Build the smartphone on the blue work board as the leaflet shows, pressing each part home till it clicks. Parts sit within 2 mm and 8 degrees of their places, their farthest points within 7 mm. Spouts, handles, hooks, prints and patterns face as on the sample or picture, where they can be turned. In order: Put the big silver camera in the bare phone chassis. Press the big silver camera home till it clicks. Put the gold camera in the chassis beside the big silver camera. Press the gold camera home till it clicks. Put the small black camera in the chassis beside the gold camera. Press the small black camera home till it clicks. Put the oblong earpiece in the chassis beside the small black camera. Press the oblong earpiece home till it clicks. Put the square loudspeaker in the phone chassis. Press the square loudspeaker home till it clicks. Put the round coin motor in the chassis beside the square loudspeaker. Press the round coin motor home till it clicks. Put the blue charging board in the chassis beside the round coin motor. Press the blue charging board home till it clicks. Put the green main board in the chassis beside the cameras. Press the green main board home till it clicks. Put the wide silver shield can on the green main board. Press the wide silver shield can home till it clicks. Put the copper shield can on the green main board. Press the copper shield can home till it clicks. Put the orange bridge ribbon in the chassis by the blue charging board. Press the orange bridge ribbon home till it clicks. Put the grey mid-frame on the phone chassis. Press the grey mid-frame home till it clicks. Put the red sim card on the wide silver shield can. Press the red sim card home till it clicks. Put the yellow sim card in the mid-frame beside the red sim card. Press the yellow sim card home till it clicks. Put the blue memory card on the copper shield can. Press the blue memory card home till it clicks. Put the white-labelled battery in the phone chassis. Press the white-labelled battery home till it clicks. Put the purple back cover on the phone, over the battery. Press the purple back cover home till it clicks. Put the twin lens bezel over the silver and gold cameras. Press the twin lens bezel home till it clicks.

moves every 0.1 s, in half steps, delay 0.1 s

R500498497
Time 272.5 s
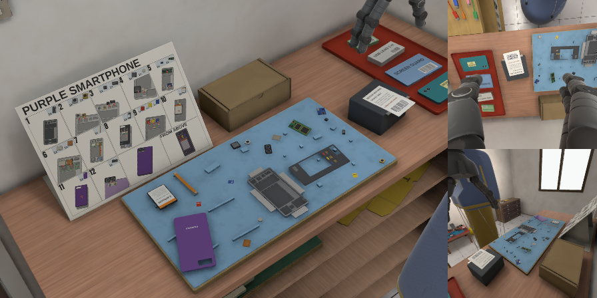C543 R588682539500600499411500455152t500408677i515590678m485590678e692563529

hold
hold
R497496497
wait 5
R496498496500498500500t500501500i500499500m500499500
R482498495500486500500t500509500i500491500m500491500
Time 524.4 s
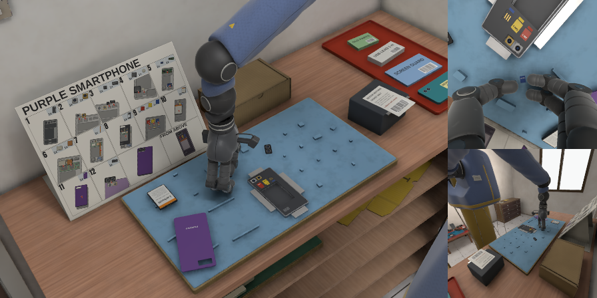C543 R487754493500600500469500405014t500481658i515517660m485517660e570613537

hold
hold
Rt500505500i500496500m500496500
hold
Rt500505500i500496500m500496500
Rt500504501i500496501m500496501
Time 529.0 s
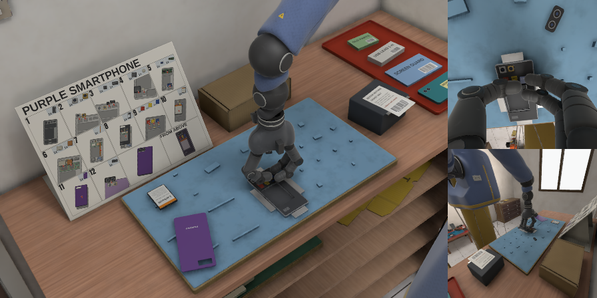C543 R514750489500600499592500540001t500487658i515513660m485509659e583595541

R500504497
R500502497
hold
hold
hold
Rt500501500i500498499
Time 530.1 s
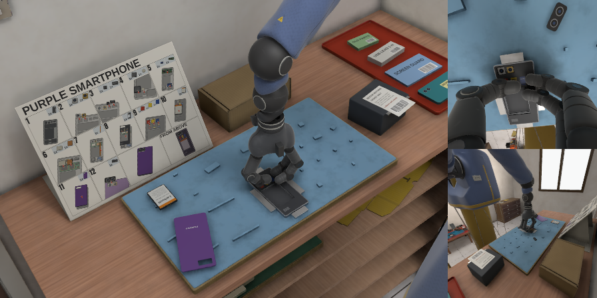C543 R515751489500600499592500540007t500484659i515515660m485512659e583596541

hold
hold
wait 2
R500494497t500492500i500508500m500508500
R501492499t500487502i500512500m500513500
R506494506500492500500t500489501e515508510
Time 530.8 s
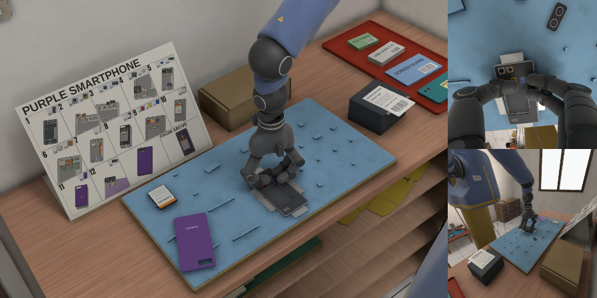C543 R515751489500600499592501540020t500478659i515520660m485520660e583596541

R511496512500484500500e525518518
R514498514500482500500t500498499e531520521
R515498516500482500500e528520518
R514498514500484500500e524508513
R512498513500484500500
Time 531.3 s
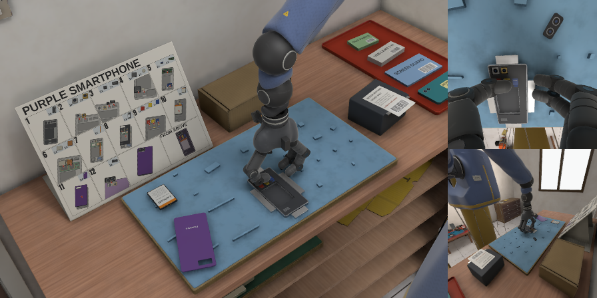C543 R518750494500600499585501553038t500469659i515529660m485529660e590599545

R508498506
R503498500
R500500497
R500502497
R499504499
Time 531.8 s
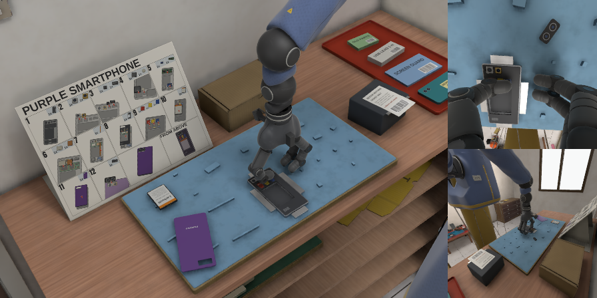C543 R519751495500600498582501557038t500469659i515529660m485529660e591599546

R499506499
R500508497e503520506
R500512497e507534510
R499520496e505544511
R500528497501500499500e500544508
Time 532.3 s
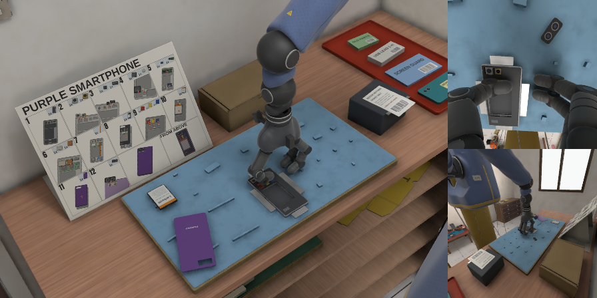C543 R519752495499600498582502557036t500471656i515529660m485529660e592604547

R501528499t500497505e491536503
R503522500t500496507
R507506502t500495508
R508488503t500493509
R507480502t500494508
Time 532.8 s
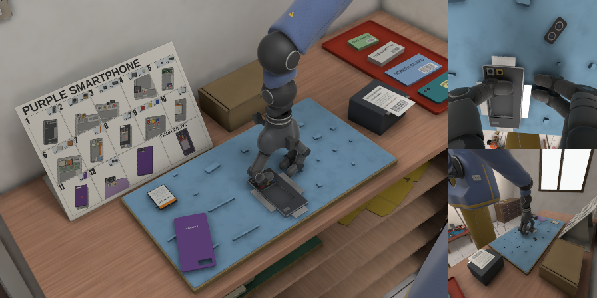C543 R519752495498600498582503558036t500471656i515529660m485529660e594605549

R503478497
R499484496
Rt500502498
R500496497t500503496
hold
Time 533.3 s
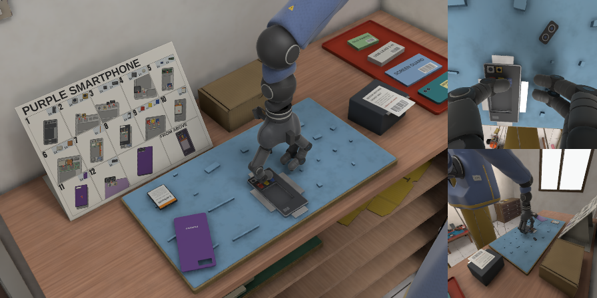C543 R519749495500600499582501557040t500467662i515529660m485529660e594603548

R497496497t500498498i500505500m500504500
R480490494t500495500i500506501m500506501
R459484489
R431484483
R411488479
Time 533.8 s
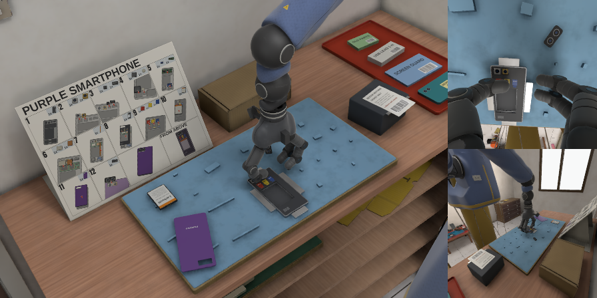C543 R513747494500600499582501557048t500464659i515534661m485534661e587602545

R403492479
R403492479
R404494481
R406496479e432512454
R403496479e431512450
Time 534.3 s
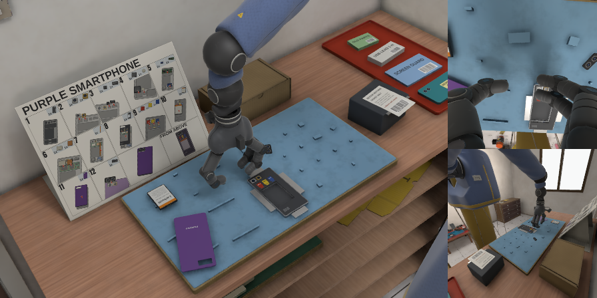C543 R486746489501600499582500557048t500464659i515534661m485535661e567605533

R403496479e429518449
R403496479501502501500e432518449
R406500479e435518446
R410500481
R420502482
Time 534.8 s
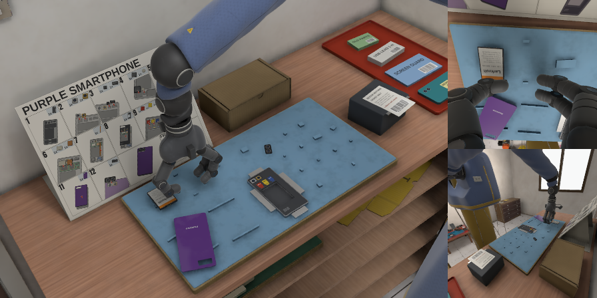C543 R459746483501600499582500557048t500464659i515534661m485535661e548608517

R440504486
R459506489
R480502494
hold
hold
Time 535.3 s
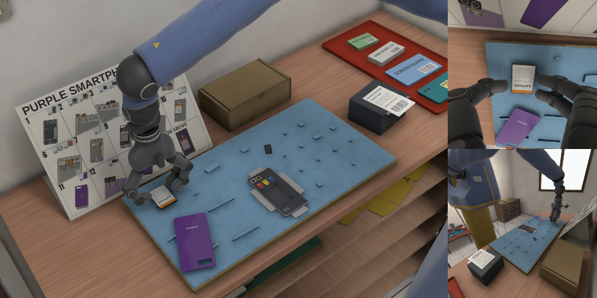C543 R447747481501600499582500557049t500464659i515534661m485535661e541611510

hold
hold
hold
R500506497
R501514499
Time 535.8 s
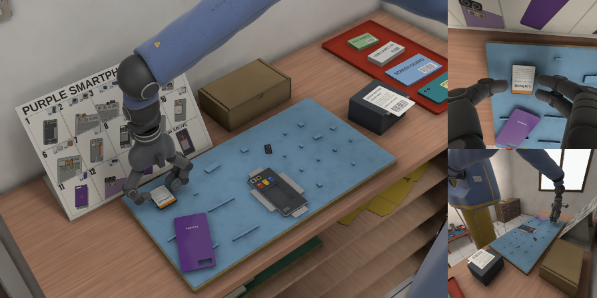C543 R447748481500600499582501557049t500464659i515534661m485535661e541612510

R501516499
R500514497
R500510497
R500506497
hold
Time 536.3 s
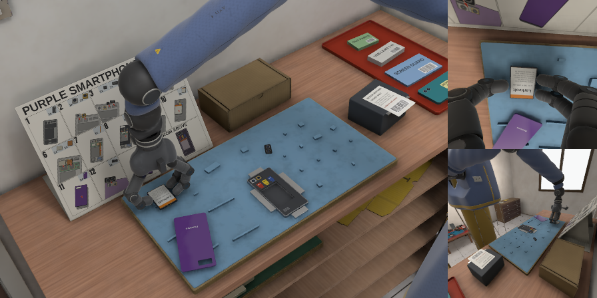C543 R447752481500600499582501557049t500464659i515534661m485535661e540614510

hold
hold
Rt500505499i500496499m500495499
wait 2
Rt500502500i500494500m500495500
Rt500503499i500498499m500499499
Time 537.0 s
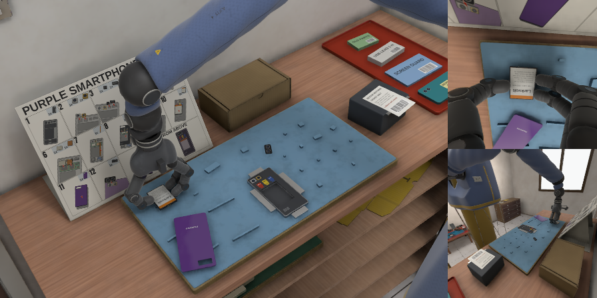C543 R447752481500600499582501557042t500467659i515532660m485531660e540614510

Rt500506498i500497498m500497498
Rt500508497i500496498m500496498
hold
Rt500508497i500494498m500494498
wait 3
R501494499
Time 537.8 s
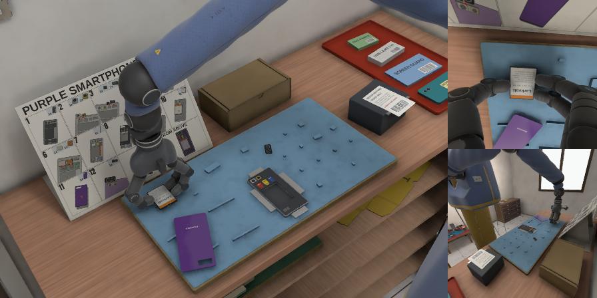C543 R447751481500600499582501557041t500468659i515531660m485531660e540614510

R501490499
R499486499
R503484497500504500500
R518482496500526500500
R538480497500550500500
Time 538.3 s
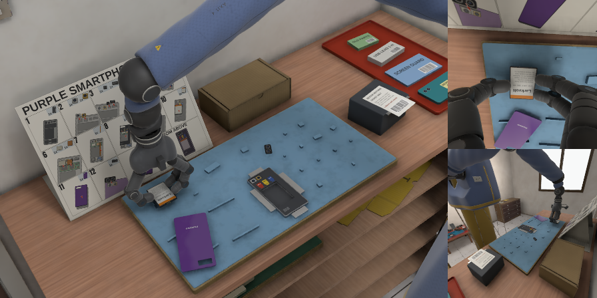C543 R448748481500600499587501549041t500468659i515531660m485531660e542613512

R557482496500568500500
R567486495500580500500
R568490496500586500500e545526548
R567494495500588500500e544526544
R568496493499586499500e543530539
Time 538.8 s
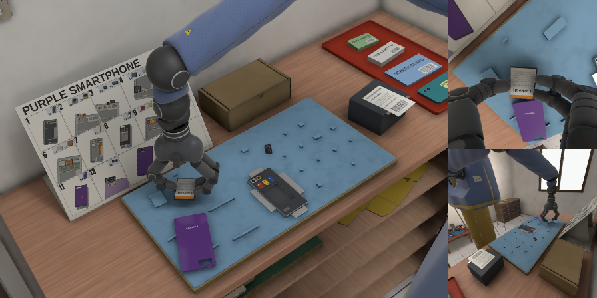C543 R466745480499600500597501476041t500468659i515531660m485531660e556618527

R567496495499586499500e543534536
R567496495501588499500e546528537
R568498493500588497500
R567498495499586499500
R565496496500586500500
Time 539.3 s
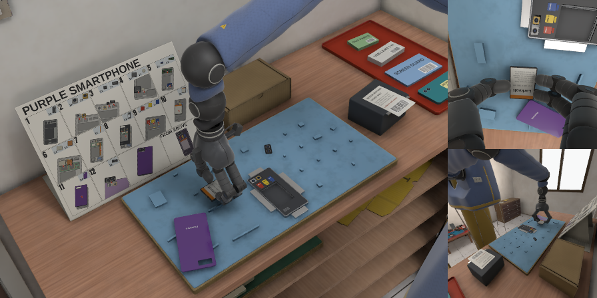C543 R485745480499600501546501411041t500468659i515531660m485531660e570626538

R568500493499586499500
R565500493499588499500e543524528
R564502495499586499500
R564504495499582499500e538504522
R564506495500580497500t500509496
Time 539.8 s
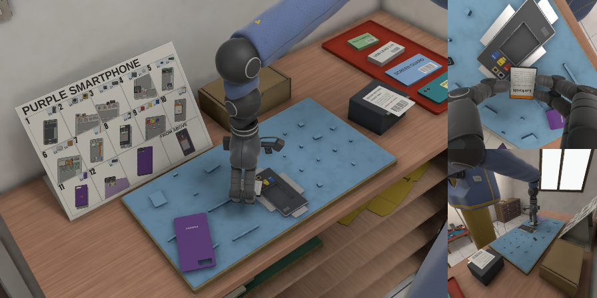C543 R503746479500600500466500406041t500468659i515531660m485531660e582631545

R558502494500578500500
R554506496500574500500
R544510497499556499500
R527510496499536499500
R511506495
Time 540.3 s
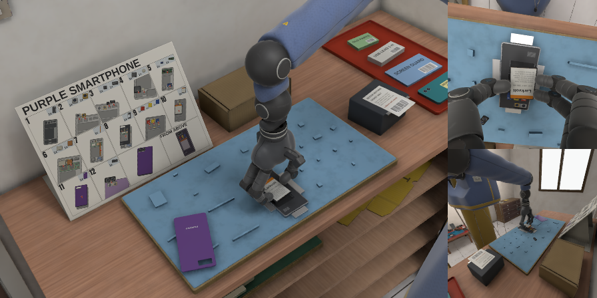C543 R516748479500600500419500441041t500468659i515531660m485531660e592636550

hold
R500498497501500499500
Re472376485
R500496497500500500500
Re476378487
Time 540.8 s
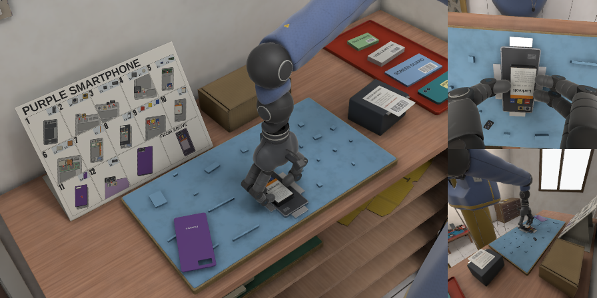C543 R517748478501600500418501442041t500468659i515531660m485531660e592637549

hold
R500500497
R500506497499500501500e510498504
R500508497e506490503
R501506499500500503500e506482503
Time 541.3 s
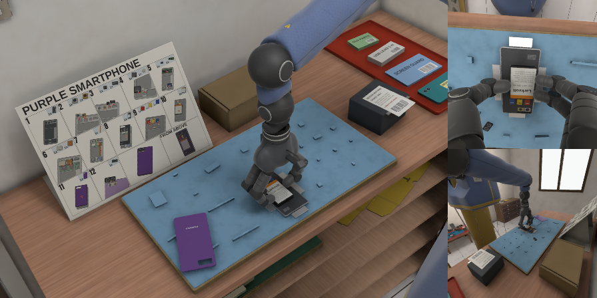C543 R517750478500600499418500442041t500468659i515531660m485531660e592636550

R499504499e499484501
Re499492501
hold
hold
Ri500495499m500494499
Rt500504498i500497499m500497499e501492501
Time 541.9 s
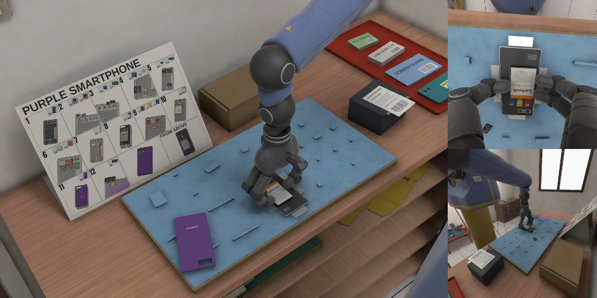C543 R517751478499600499418499442041t500468659i515531660m485531660e592633550

R500496497t500499500i500500499m500500499e500482500
Rt500498500i500502500m500502500e500486500
Rt500496500i500503500m500503500
Rt500496500
Ri500502500m500502500
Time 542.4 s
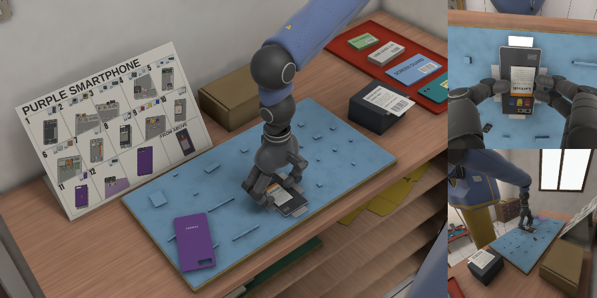C543 R517751478499600499418499442045t500466659i515533660m485533660e591630549

Rt500503500i500495500m500496500
R500496497t500511500i500488500m500488500
Ri500488500m500488500e497480497
R500496497t500512500i500488500m500488500
Rt500509500i500495500m500495500
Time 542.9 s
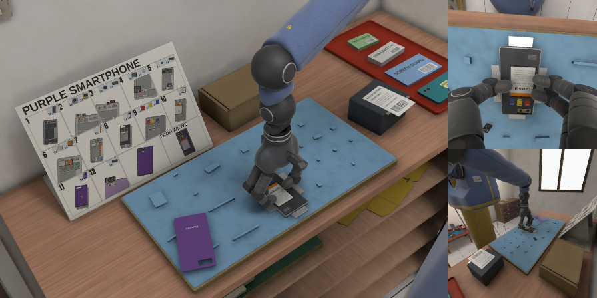C543 R517751478499600500418499442027t500474659i515523660m485523660e590627549

Ri500495500m500495500
Rt500497499i500498499m500498499
Rt500502496i500492497m500492497
Rt500499499i500499499m500499499
Rt500507497i500496498m500496498
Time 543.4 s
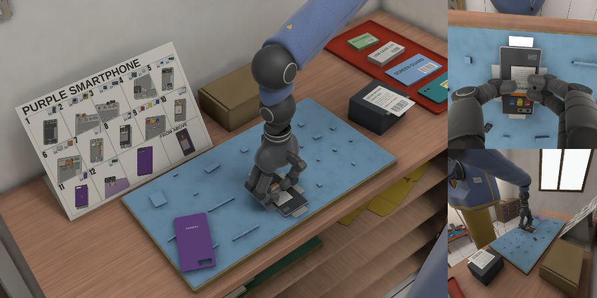C543 R517750479499600499418499442013t500480657i515515659m485515658e590627549

Rt500501502i500502502m500502502
Rt500502500i500498500m500498500
Rt500505498i500495498m500495498
Rt500499501i500502501m500501501e496488498
Rt500498502
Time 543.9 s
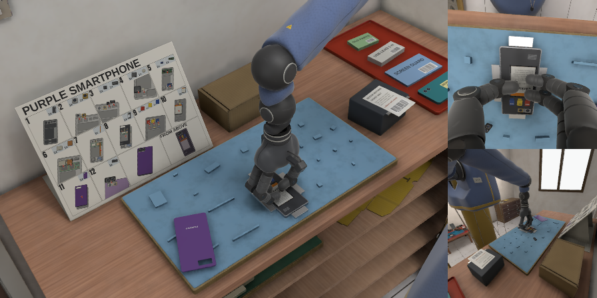C543 R517750478499600499418499442005t500485656i515512658m485512658e590626549

R500498497501500499500e496488498
hold
R499496499
hold
hold
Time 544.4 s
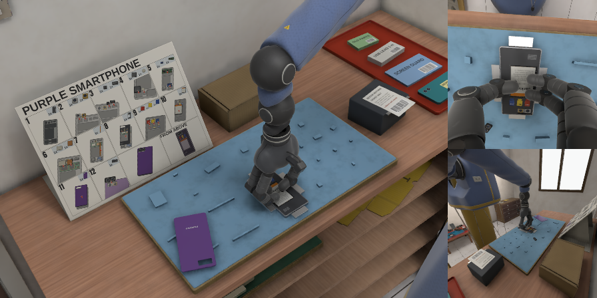C543 R517750478500600500418500442012t500482658i515516660m485516660e589624548

hold
R499498496501500499500
hold
R500500497
R501504499
R500510497
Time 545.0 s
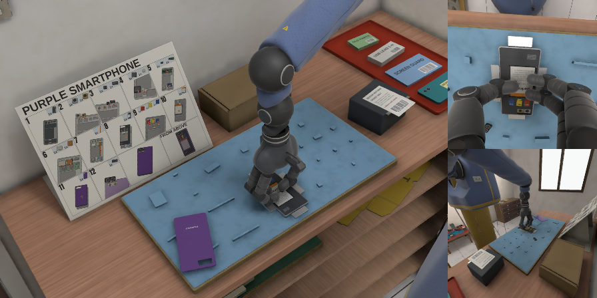C543 R517751478500600500418500442012t500482658i515516660m485516660e588624548

R500516497
R500522497
R500530497m500501501
R501532499
R501528499i500502502m500502502
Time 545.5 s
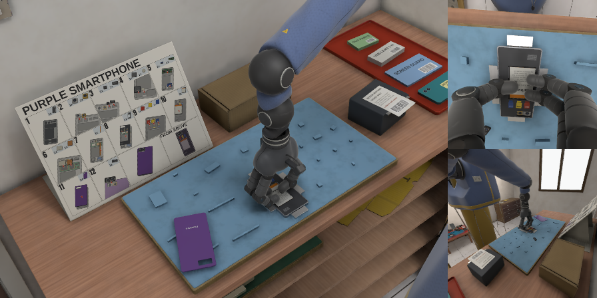C543 R516752478500600500418500442011t500481656i515516658m485515658e588626548

R501514499t500503501i500500502m500500501
R501496499t500505499i500498500m500497500
R503486497t500508498i500495499m500495499e504488502
R502478496t500505498i500496499e506480503
R502480496t500496503i500502502m500504502
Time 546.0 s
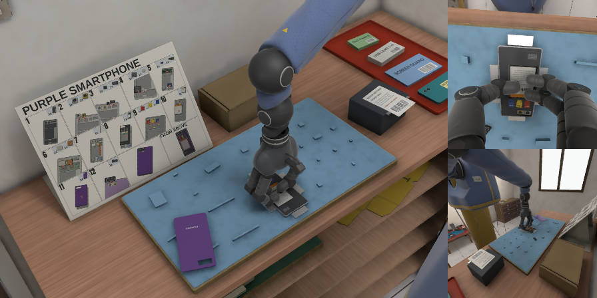C543 R516751479500600500418500442003t500488655i515513658m485512658e588623548

hold
R500496497i500504502
Rm500502501
hold
hold
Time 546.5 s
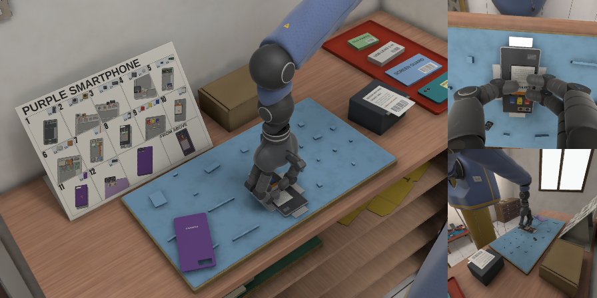C543 R517749478500600500418500442012t500482659i515516660m485517660e588622548

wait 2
R488490490500482500500t500494500i500506500m500505500
R475482482500460500500t500486500i500514500m500514500
R460482472500438500500t500481503i500521506m500521506
R449484466500420500500t500482510i500522514m500522514e446476469
R441488465500410500500t500485512m500515512e441470465
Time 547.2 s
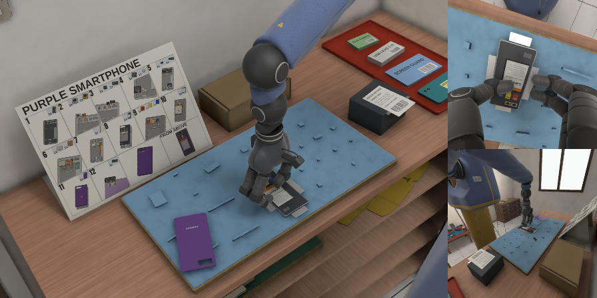C543 R510746474500600500445500417043t500467661i515532664m485532664e579618543

R441490465500410500500t500491509e444478465
R446492463500410500500e447484465
R444492465500410503500t500498502e450474462
R444494465500410503500t500500501
R441494465500410500500
